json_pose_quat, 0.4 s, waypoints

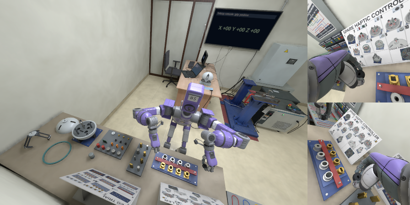R 528 -183 196, 0 0 -100, 85 53 0, 22, tips 16 28 124, 24 64 125, 5 64 125, -10 43 56. L 531 180 192, 0 -1 -100, -84 -54 0, 22, tips 15 -29 124, 24 -66 125, 6 -66 125, -10 -43 56. Base. Camera 961 -102 1000, -75 -21 -63, -31 95 6
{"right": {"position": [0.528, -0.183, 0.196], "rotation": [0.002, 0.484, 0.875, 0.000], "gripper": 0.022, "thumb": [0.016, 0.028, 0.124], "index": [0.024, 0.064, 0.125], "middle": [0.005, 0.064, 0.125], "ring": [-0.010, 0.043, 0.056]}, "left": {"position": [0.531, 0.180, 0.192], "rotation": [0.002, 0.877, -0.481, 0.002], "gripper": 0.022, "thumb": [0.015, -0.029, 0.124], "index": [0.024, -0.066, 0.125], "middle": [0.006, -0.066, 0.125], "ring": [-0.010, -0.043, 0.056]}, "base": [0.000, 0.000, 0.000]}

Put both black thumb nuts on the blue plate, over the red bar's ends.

{"right": {"position": [0.526, -0.169, 0.158], "rotation": [0.001, 0.270, 0.963, -0.001], "gripper": 0.007, "thumb": [0.018, 0.048, 0.118], "index": [0.022, 0.054, 0.122], "middle": [0.005, 0.054, 0.121]}, "left": {"position": [0.530, 0.164, 0.150], "rotation": [0.002, 0.965, -0.264, 0.002], "gripper": 0.007, "thumb": [0.017, -0.047, 0.118], "index": [0.022, -0.056, 0.122], "middle": [0.006, -0.058, 0.122]}}
